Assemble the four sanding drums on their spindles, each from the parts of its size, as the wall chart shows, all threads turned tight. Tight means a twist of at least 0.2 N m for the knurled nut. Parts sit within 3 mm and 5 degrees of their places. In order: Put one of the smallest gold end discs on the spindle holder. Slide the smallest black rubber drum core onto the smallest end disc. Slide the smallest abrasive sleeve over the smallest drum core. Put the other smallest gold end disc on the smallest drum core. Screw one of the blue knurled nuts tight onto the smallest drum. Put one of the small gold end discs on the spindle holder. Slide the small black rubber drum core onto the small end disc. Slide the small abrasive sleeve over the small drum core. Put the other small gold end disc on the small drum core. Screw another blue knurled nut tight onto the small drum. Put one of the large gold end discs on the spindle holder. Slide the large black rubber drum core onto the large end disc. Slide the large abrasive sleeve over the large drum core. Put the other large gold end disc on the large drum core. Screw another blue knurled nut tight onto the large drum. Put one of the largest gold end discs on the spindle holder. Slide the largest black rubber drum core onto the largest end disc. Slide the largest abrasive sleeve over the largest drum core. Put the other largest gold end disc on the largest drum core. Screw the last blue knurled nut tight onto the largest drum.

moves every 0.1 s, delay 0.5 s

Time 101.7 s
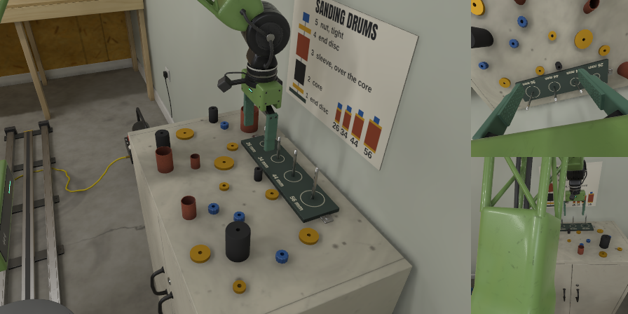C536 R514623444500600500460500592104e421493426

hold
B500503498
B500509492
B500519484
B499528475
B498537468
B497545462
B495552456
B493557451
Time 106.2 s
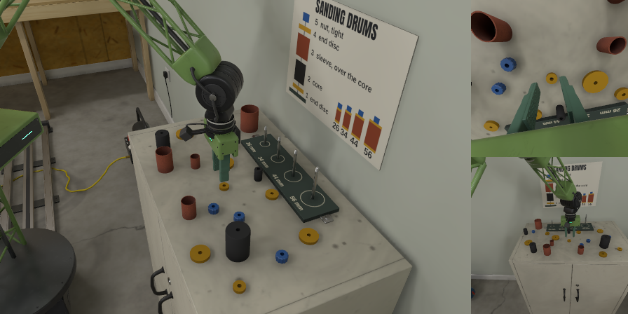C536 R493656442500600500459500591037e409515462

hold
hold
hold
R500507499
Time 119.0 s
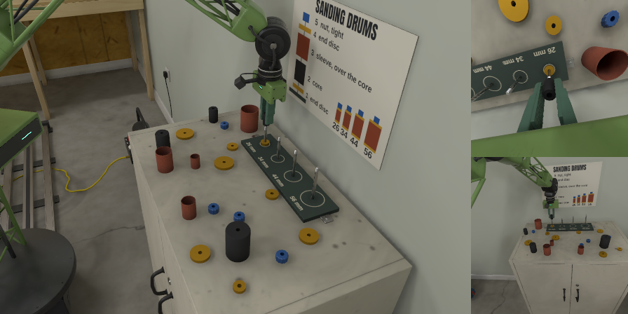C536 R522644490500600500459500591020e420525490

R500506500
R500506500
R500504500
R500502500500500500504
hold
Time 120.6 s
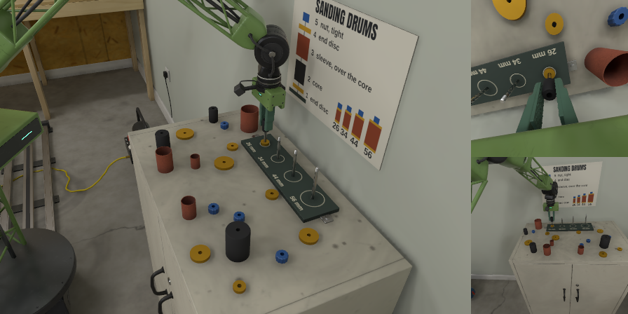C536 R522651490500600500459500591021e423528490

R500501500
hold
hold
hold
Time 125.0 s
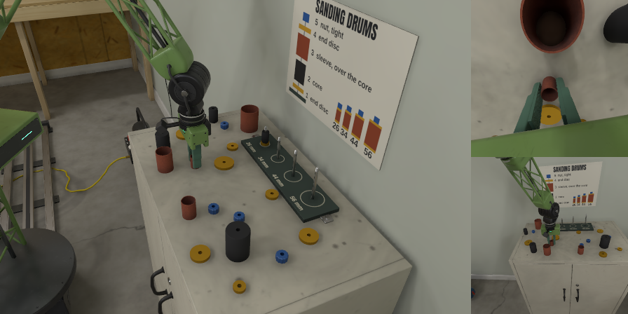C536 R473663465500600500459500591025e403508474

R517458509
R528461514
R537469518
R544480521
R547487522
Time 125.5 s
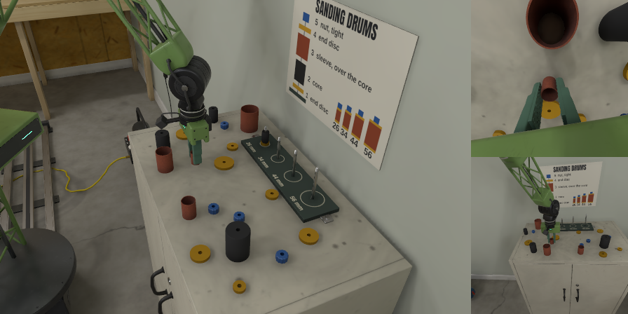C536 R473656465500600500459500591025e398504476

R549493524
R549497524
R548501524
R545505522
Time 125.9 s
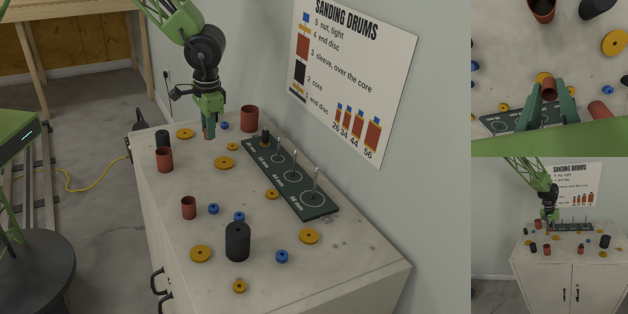C536 R487640472500600500459500591025e399504481

R535513517
R524520511
R512522505
R503521502
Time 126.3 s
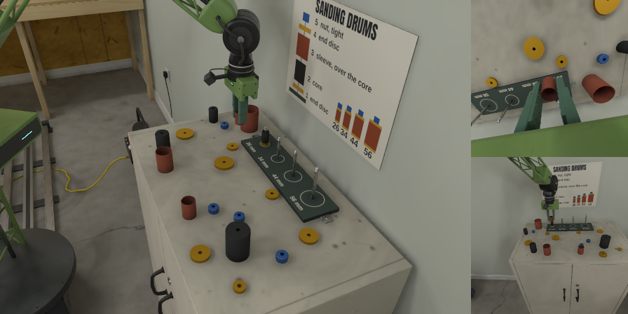C536 R508637483499600500459500591025e411515487

R500512500
R500506500
hold
hold
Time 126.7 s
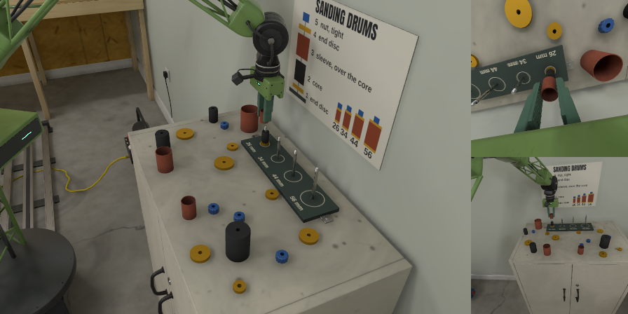C536 R522643490499600500459500591025e421525490

hold
hold
hold
R500501500
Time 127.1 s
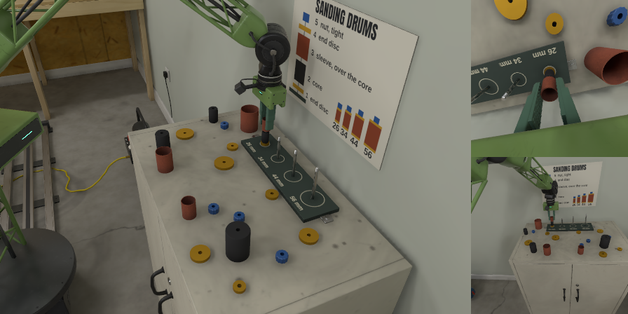C536 R522648490500600500459500591025e422526490

R499503500
R499504500
R500505500
R500505500
R500506500
R500504500
hold
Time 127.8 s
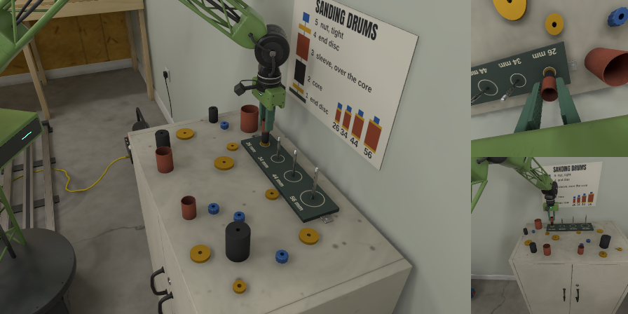C536 R522649490500600500459500591025e422527490

hold
hold
hold
R500507500
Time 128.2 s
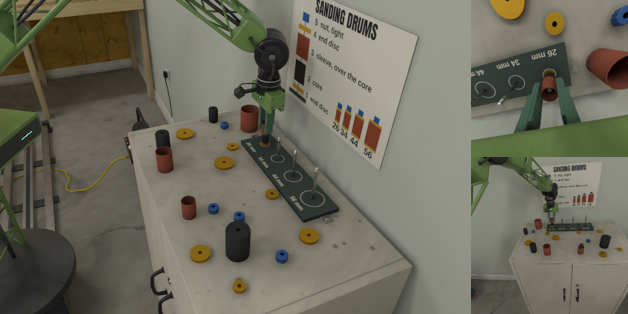C536 R522651490500600500459500591025e423528490

R500514500
R500517500
R500514500
R500509500
R500505500500500500510
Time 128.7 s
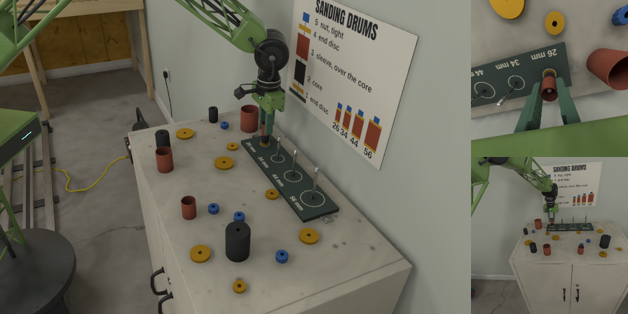C536 R521652490500600500459500591025e423528490

hold
hold
hold
hold
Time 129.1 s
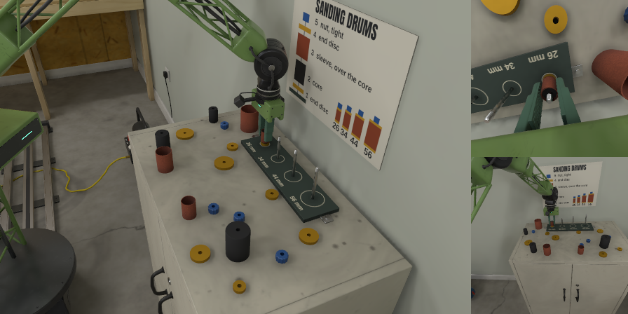C536 R522658490500600500459500591025e425531490

hold
R500489500
R500476499
R499463495
R498458488500500500503
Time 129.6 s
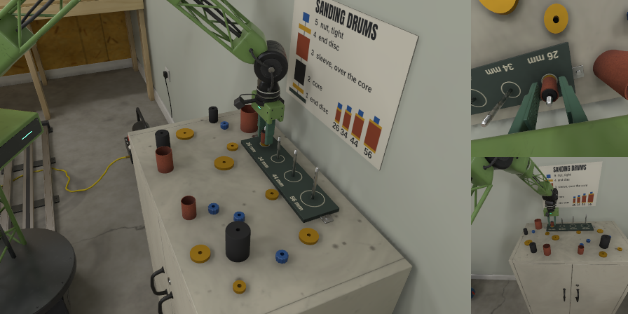C536 R522659490500600500459500591035e426531490

R495463474
R493476460
R493490451
R492498448
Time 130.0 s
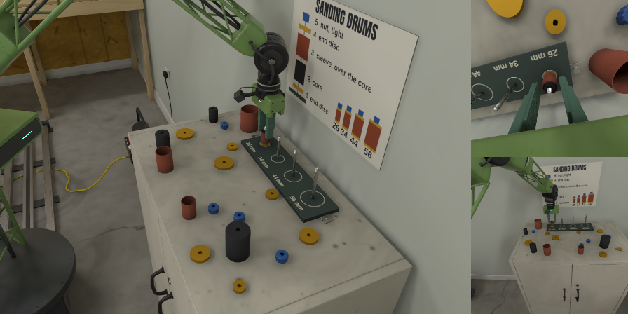C536 R522649489500600500459500591035e422527489

R491501447
R491501447
R491501447
R492501447
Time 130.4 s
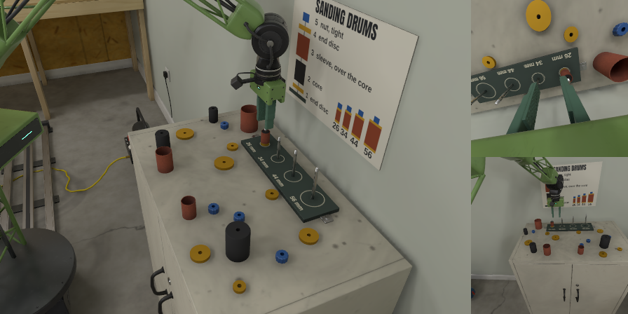C536 R519638473500600500459500591038e417521480

R492500447
R491501447
R491502447
R491501447
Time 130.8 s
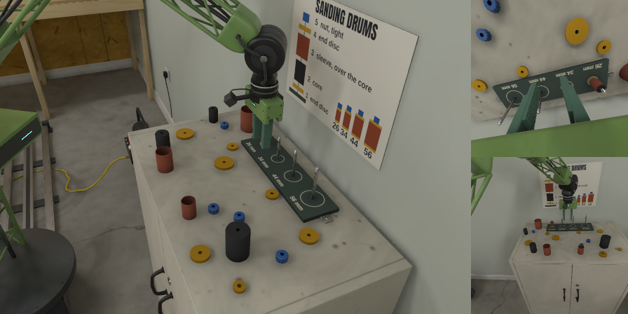C536 R516638449500600500459500591038e415521467

R491501447
R491501447
R492501447
R492501447
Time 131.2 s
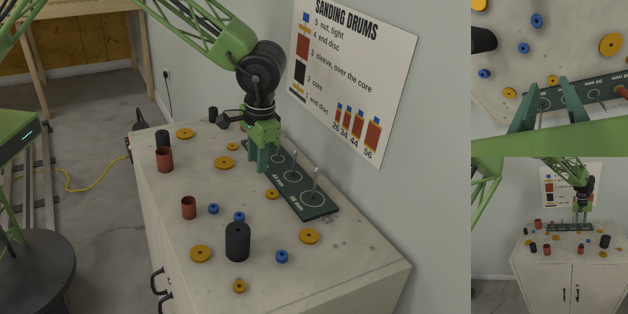C536 R512638426500600500459500591038e413523454

R491501447
R491503447
R492509449
R493518454
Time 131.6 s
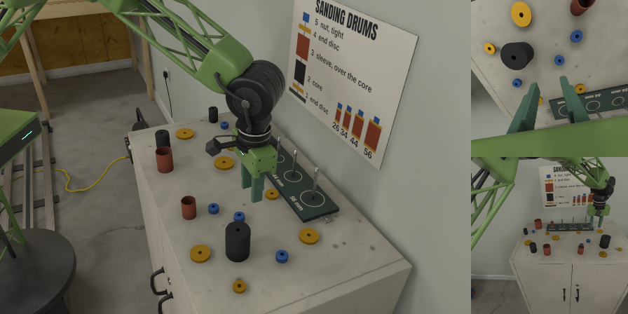C536 R509639402500600500459500591038e412526440

R495530467
R496536479
R498533490
R499524496
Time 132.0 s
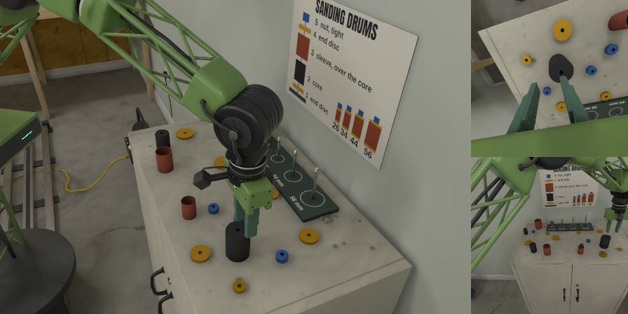C536 R506640378500600500459500591038e411532427

R500512500
R500505500
hold
R500500500
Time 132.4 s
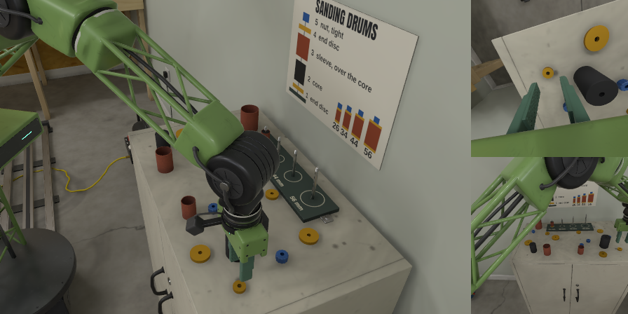C536 R504655368500600500459500591038e414541419

hold
hold
hold
R500507501
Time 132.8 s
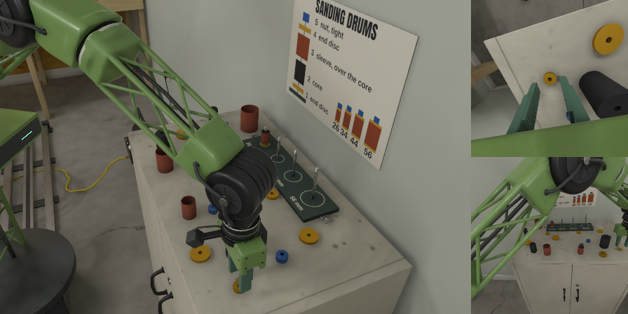C536 R504658367500600500459500591038e415542418

R500514501
R500516500
R500513500
R500508500
R500504500
hold
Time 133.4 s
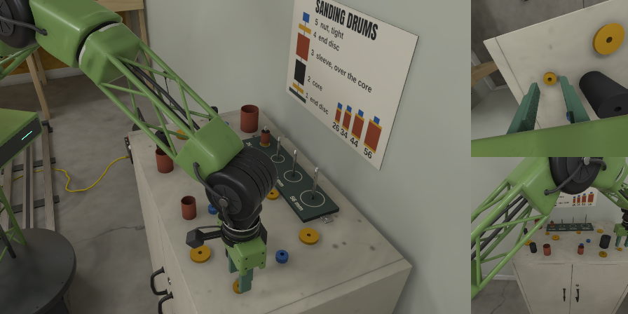C536 R504660368500600500459500591038e416543418

hold
R500500500500500500478
hold
hold
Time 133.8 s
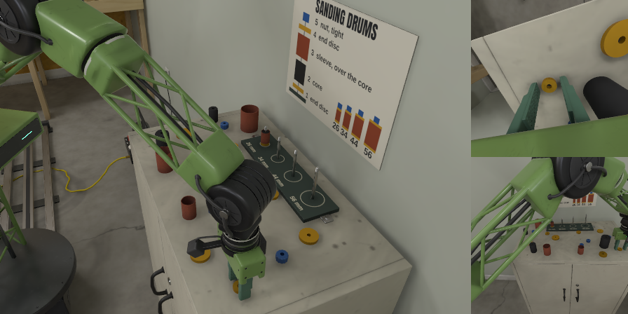C536 R504665368500600500459500591038e417545418

hold
hold
hold
hold
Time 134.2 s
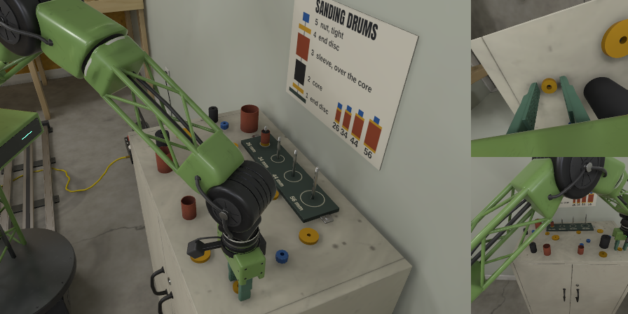C536 R504665368500600500459500591034e417545417

hold
R500489500
R501476501
R501463504
R501456509
R502453517
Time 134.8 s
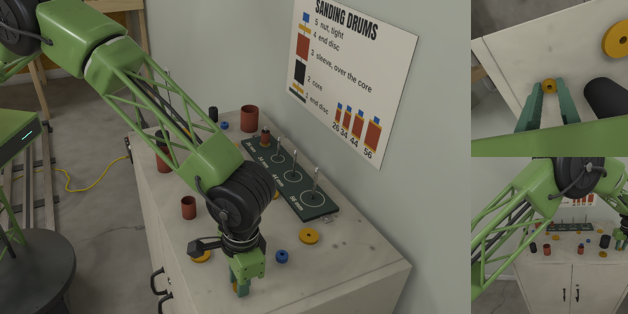C536 R504665368500600500459500591025e417545417

R504456525
R507466535
R507475543
R508486548
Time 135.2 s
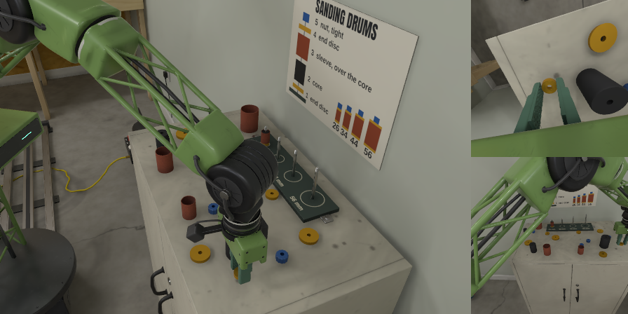C536 R505650370500600500459500591025e413538421

R508496551
R509501552
R509503552
R508504551
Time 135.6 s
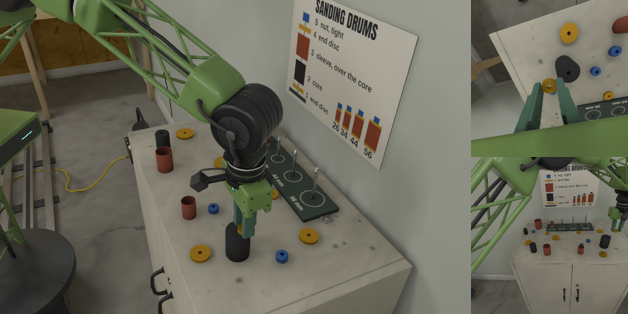C536 R507634385500600499459501591025e410528431

R509504551
R509504552
R509503552
R508503552
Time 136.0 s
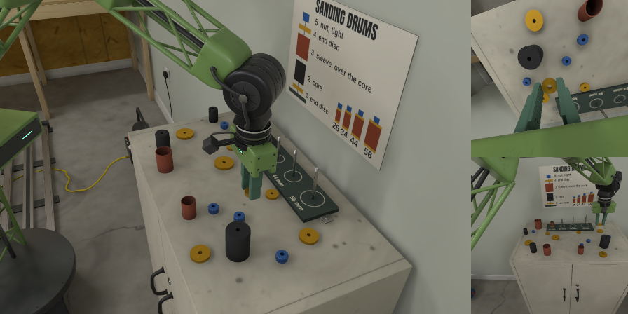C536 R510634408500600499459500591025e411523444

R508504551
R509504551
R509503552
R508503552
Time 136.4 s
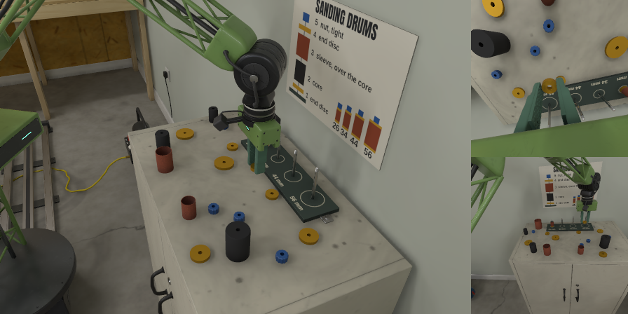C536 R513635431500600499459500591025e413521457

R508504551
R509505551
R509506551
R508507548
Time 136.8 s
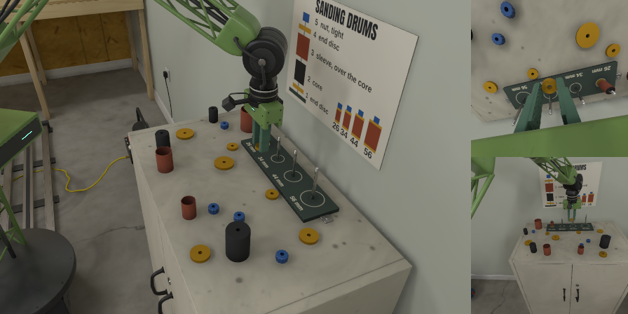C536 R517637454500600499459500591025e415521470

R507509541
R504513527
R502513514
R501509505
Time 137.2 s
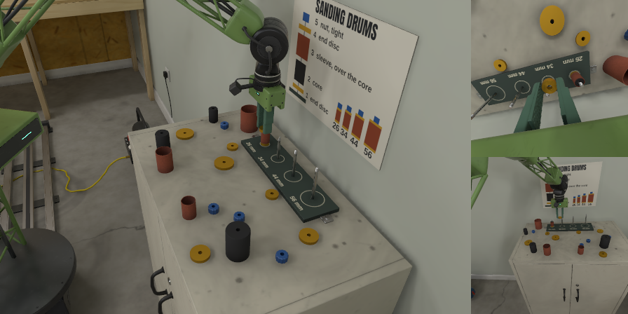C536 R520639477500600499459500591025e418522483

hold
R500501500
hold
hold
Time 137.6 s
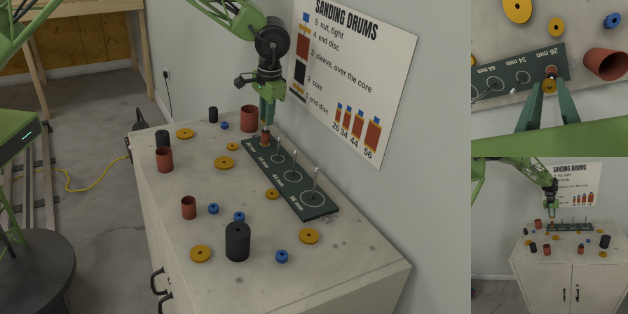C536 R522644490500600500459500591025e421525490

hold
hold
R500501500
R500503500
R500505500
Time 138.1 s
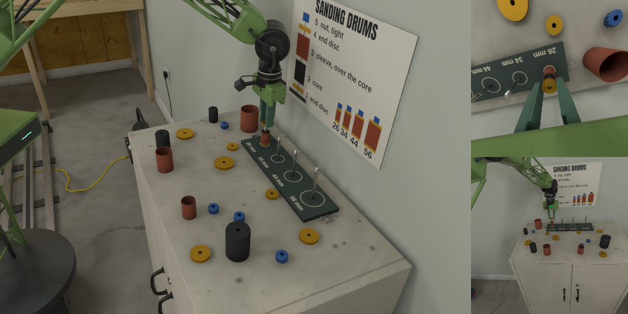C536 R522645490500600500459500591025e421525490

R500505500
R500505500
R500505500
R500504500
R500502500
hold
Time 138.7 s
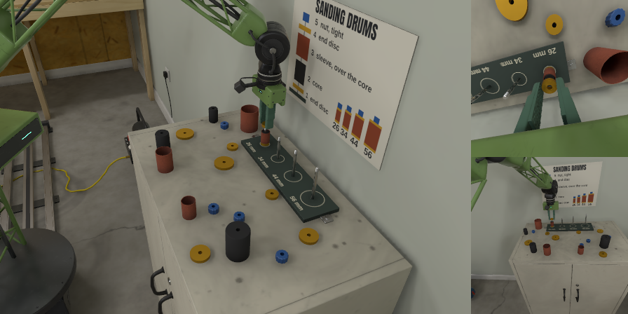C536 R522647490500600500459500591025e422526490

hold
hold
R500504500
R500507500
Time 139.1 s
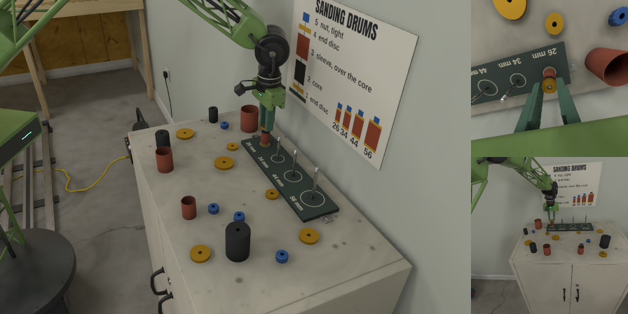C536 R522649490500600500459500591025e422527490

R500506500
R500503500500500500510
hold
hold
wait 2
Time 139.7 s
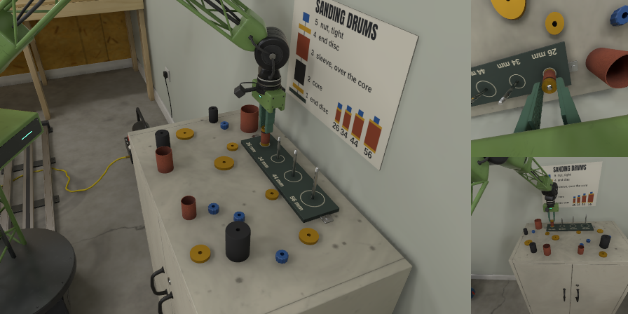C536 R522651490500600500459500591025e423528490

hold
R499490501500498500500
R497481503500495500505
R489477509500490500500
R483480514500486500500
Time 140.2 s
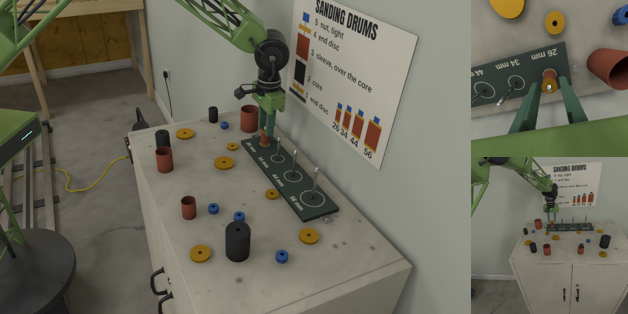C536 R522651490500600500459500591035e423528490

R480483517500484500500
R480487516500483500500
R481491516500483500500
R481492516500483501500
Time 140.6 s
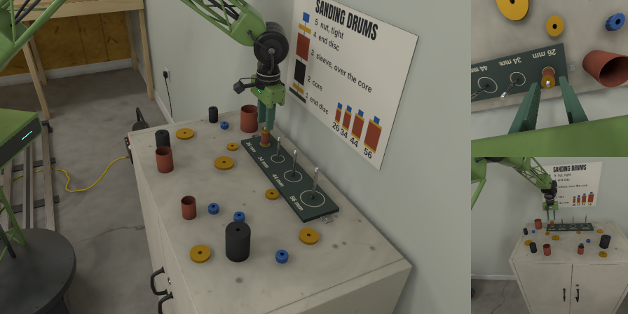C536 R520645492500600500451500587040e419524491

R482494516500483501500
R482496515500483500500
R482496516500483500500
R481498516500483500500
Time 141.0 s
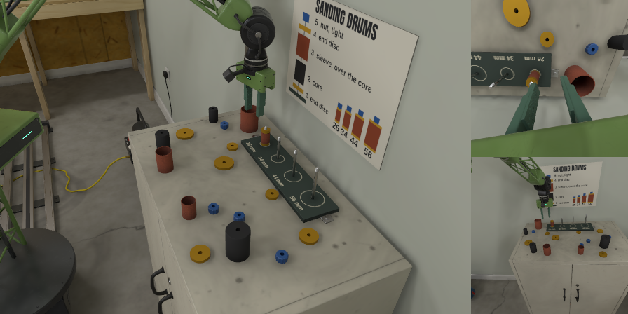C536 R511639499501600500431501572040e411515495

R481504516500483501500
R482507515500483501500
R484513514501483500500
R486520512501483500500
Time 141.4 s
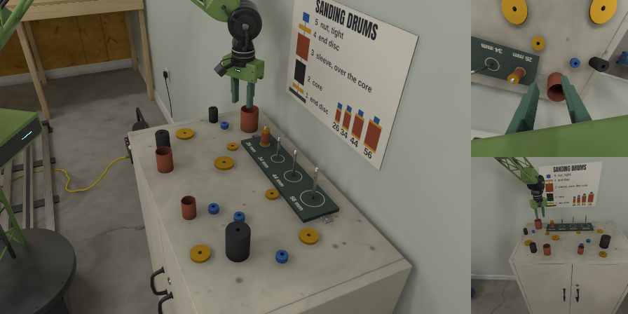C536 R502636506500600500414501551040e405510499

R490526509500484500500
R493530506500485500500
R495527503500490500500
R498521501500496500500
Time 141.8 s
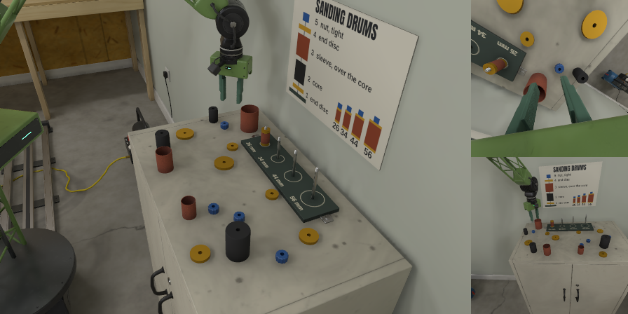C536 R494640513500600500404500526040e402507502

R500512501
R500504500
R500500500
hold
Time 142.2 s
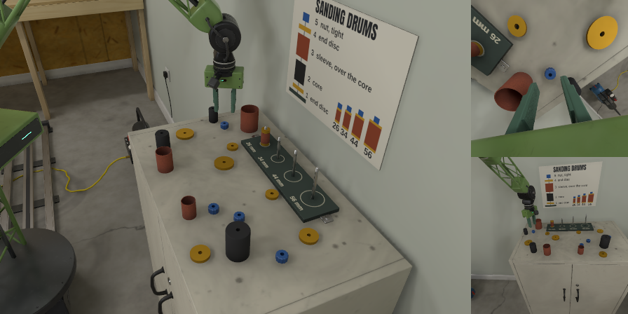C536 R491652515500600500400500505040e406510504

hold
hold
hold
hold
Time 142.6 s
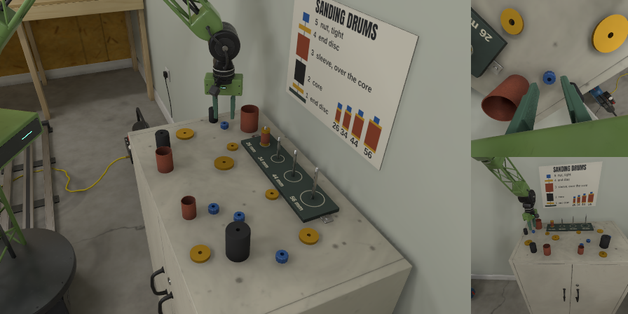C536 R490655515500600500400500504040e407512505

R500509500
R500518501
R501521501
R500517500
R500511500
R500505500
